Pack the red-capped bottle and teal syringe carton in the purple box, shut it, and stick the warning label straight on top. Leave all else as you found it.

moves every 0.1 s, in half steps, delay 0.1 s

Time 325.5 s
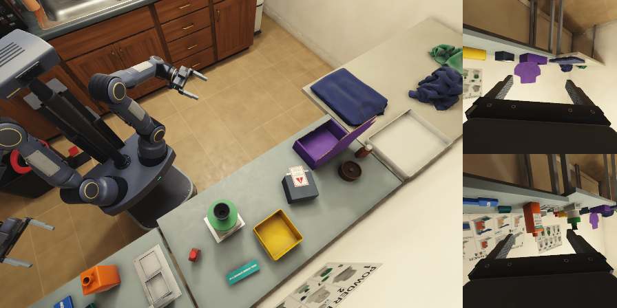C563 R335698258589537473531494595110e314646339 L460697433590536474530496595110e388642382

hold
R500496500 L500494500
R500484500e500484500 L500484500e500484500
R500468500e500466500 L500468500e501466501
R500452500e500454500 L500454500e500454500
R500446500e501456504 L500446500e496456496
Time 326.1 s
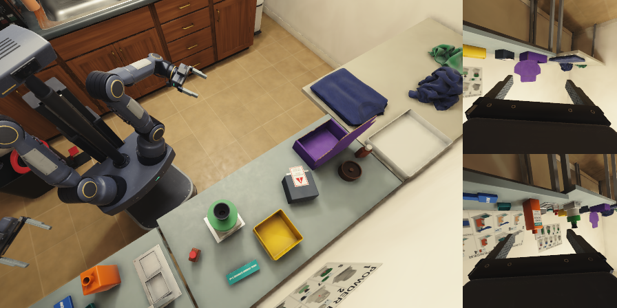C563 R335692258589537473531494595110e314641339 L460692433590536474530496595110e388637381

R500444500e501456504 L501444499e496456496
R500454500e501456501 L501454499e500456500
R501456499e500456500 L500456500e500456500
R501460499e499458499 L500460500e501458501
R500456500e500458500 L500456500e500458500
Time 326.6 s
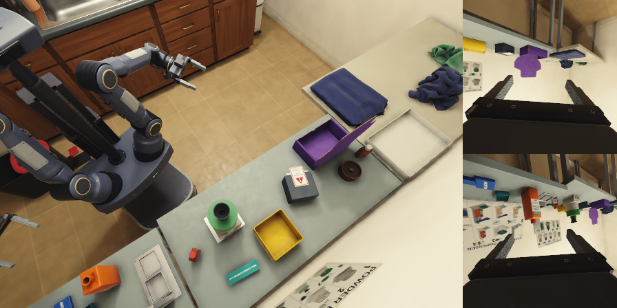C563 R335678258589537473531494595110e314630340 L460678433590536474530496595110e387625381

R500458500e500458500 L500460500e501456501
R500462500e499456499 L500462500e501456501
R500472500e498456494 L500472500e504456507
R500486500e499474496 L500484500e502474506
hold
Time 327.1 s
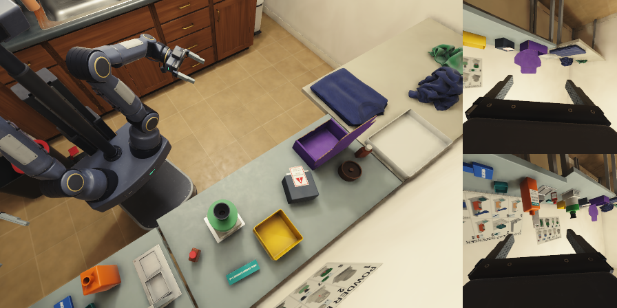C563 R335671258589537473531494595110e313619339 L460671433590536474530496595110e388615382

L501500499
hold
hold
hold
B503505493
B510514480
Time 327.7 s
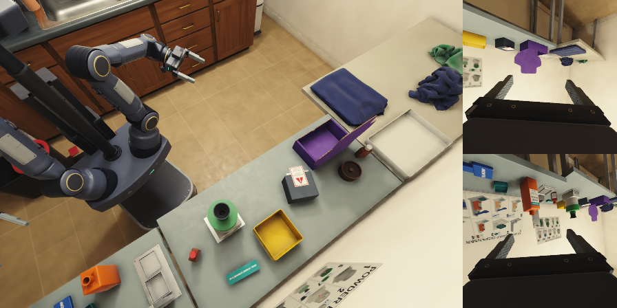C563 R334671258589537473532494595110e314620339 L461671433590536473530496595110e388615381

R504498502 B518525463
B526535449
L507502502 B532543438
B536548430
B538550426
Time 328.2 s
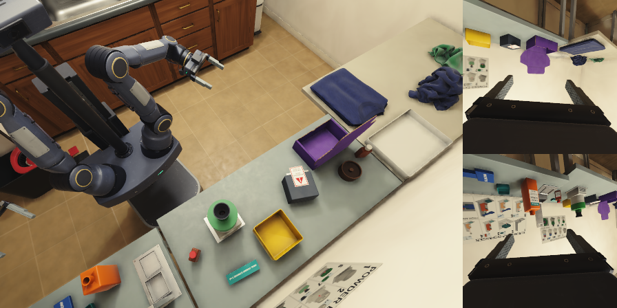C563 R337671267583537459546494589110e332620351 L489671419584536459545496589110e413615379

B538550424
B536547429
B532542438
B527535448
B519527460
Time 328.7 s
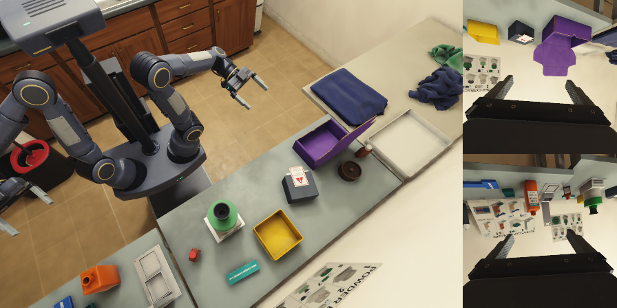C563 R344671278571537440566494574110e358620361 L529671388571536440565497576110e443615369

B511516476
hold
hold
hold
hold
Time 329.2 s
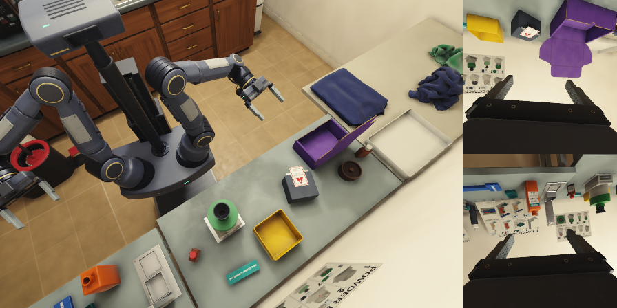C563 R345671280567537436571494570110e363620363 L536671380568536436570496572110e448615367

hold
hold
hold
R513504497494494511500 L497504487507510496500
R530508492486488520500 L493508471516522491500
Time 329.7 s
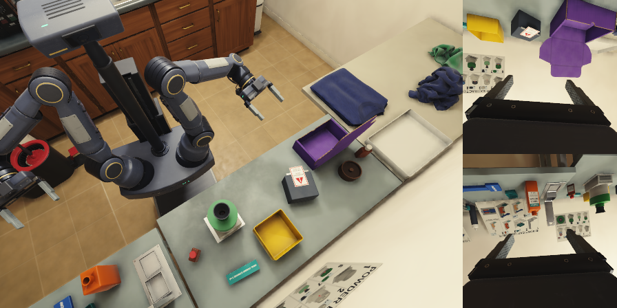C563 R346671280567538436570497572110e363620363 L536671379567536435571495570110e448615367

R550514487477478534500 L490514453526538485500
R562518482470472545500 L488518441532548479500
R575520479466466552500 L486522433536558474500
R579522481464462553493 L484522431536560471500
R581524479464458553500 L483522432533562468500e511498525
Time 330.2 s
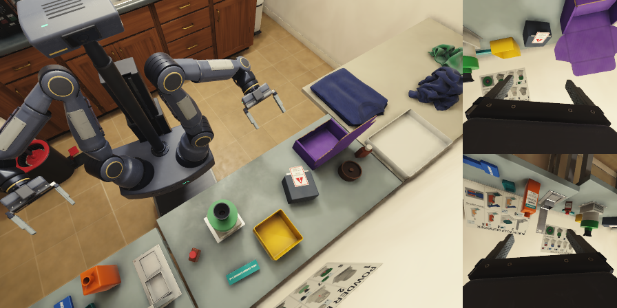C563 R360675276566547442547535581110e363624373 L533675366546544423588467534110e447615373

R578524479464458550487 L483522435529562469496e517498525
R579524478464456550500 L483522435526564466500e522498528
R579524481463454549482 L484520437523566463492
R578524479466452546500 L484520440521564463500
R579526481466448546494 L484522440518566463488
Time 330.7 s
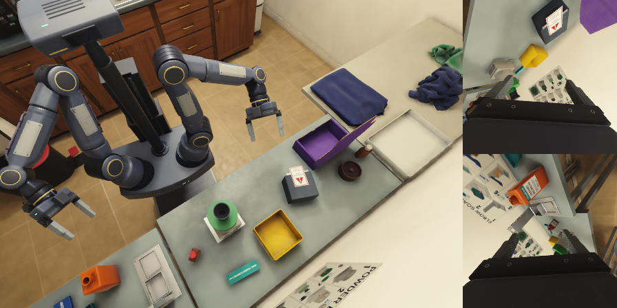C563 R381682271563559450491570571092e355625373 L529681349516555418576440474110e452615380

R579524478465446545500 L484520442515566463500
R578524479466446543494 L485520444512566462484
R578526479468446542500 L486520445508566461500
R578526479468444539495 L485520447508566461497
R578526479468442536500 L486520448505566461500
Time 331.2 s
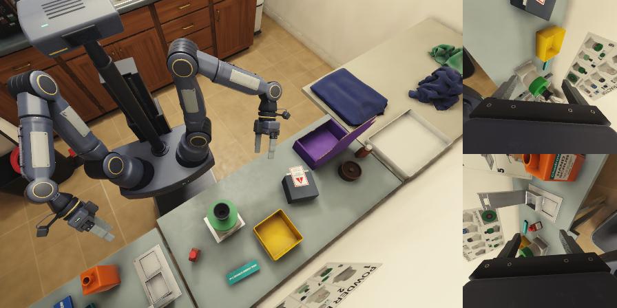C563 R401689266559571461436570530075e345621357 L525687334488563424523427436091e463615386

R576526480470442535497 L487518450504566462496
R575528482471440534500 L487518450499566463500
R575530482473438532500 L487518452498566464497
R575530482474438531500 L487518452497568463500
R576530480473436530500 L489518451497568463496
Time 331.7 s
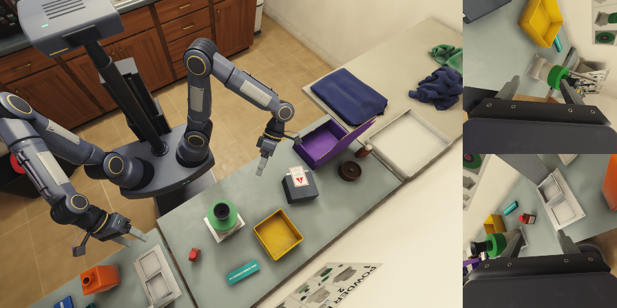C563 R421696261554580472416547472072e341619326 L522692321469572438459431440084e477617388

R573530480474434528500 L489518454494568466500
R572534482473432527500 L489518454492568467497
R572536482474432525500 L490520455491568465500
R569538484477434523500e544548384 L491518457489568467497
R563540487480436520500e546550395 L490518455489570467500
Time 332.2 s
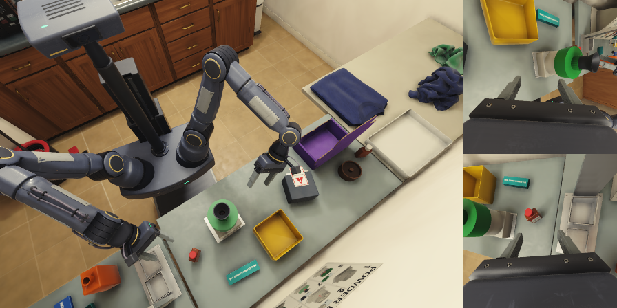C563 R441705256547587484442516420072e347628292 L519697309460580456415449485074e491621384

R553540488482440516500 L490518455489570470496
R536534492487454512500 L491518457488570471500e554524473
R521526497491468508500 L493518458488572471497
R508514501496484504500 L494518457488570471500
L491516454486570472497
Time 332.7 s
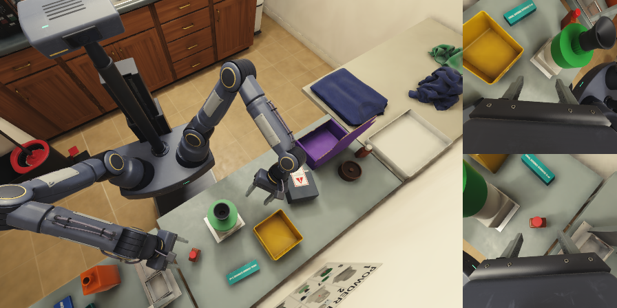C563 R451714253541591492479501402072e355637277 L518702297460588474415475546067e504627376

L493518453486570472500
L493522447486568475500
R499498501 L489530424489558478500
L485540399491544484500
L480546384495524491500
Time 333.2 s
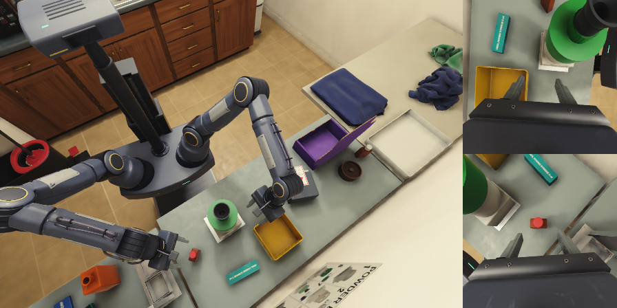C563 R452714253541591492480500402072e355637277 L516709281468593485452498588064e514636360

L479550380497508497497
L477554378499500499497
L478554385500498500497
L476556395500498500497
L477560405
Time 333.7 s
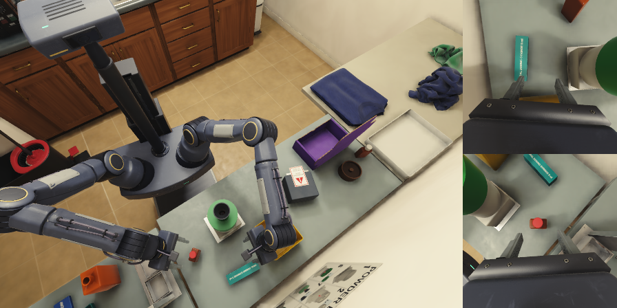C563 R452714253541591492480500402072e355637277 L510722250468594487459499591062e517654332

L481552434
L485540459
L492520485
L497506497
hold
